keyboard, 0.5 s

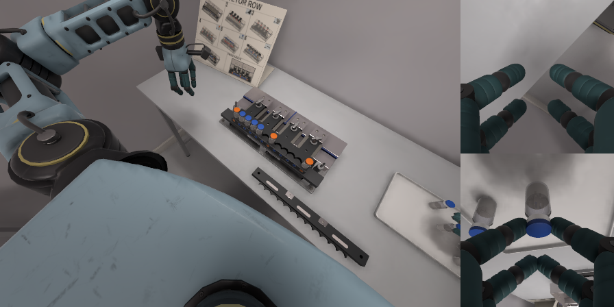R 638 466 14, -25 88 40, -85 0 -53, 15, tips 18 -14 130, 19 17 131, -19 6 127, -19 -6 127. L -142 355 414, 0 100 0, -7 0 -100, 20, tips 19 18 131, 19 -18 131, -19 -18 131, -19 18 131. Base. Camera 550, 0 90 44, 100 0 0

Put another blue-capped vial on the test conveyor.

R> a82 r80 w46 q2 x15 L> x1
